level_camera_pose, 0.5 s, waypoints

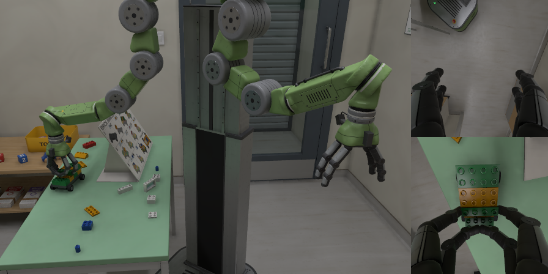R -611 715 1273, 0 100 0, 98 0 -18, 56, tips 18 -35 146, 18 37 146, -18 5 139, -18 -5 139. L 361 426 744, 0 100 0, 99 0 15, 126, tips 18 74 147, 18 -74 147, -18 -74 147, -18 74 147. Base. Camera 1507, 0 40 92, 100 0 0
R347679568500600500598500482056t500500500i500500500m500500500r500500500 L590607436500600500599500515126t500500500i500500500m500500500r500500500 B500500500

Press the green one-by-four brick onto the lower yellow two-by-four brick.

R347680568500600500599500484042t500538486i500446477m500482489r500518489
